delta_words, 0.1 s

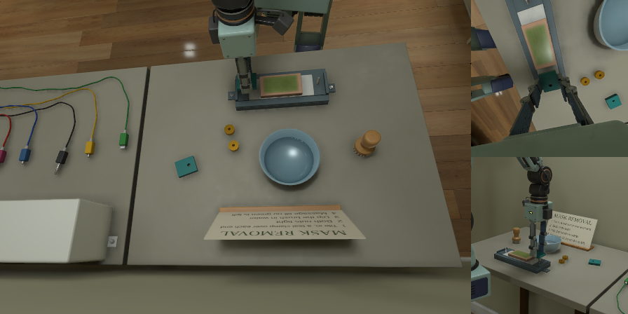R -47 517 371, 0 100 0, 0 0 -100, 39. Base. Camera 594, -13 94 32, 99 14 0

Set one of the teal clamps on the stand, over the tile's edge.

R down 8 close 7 B500500500
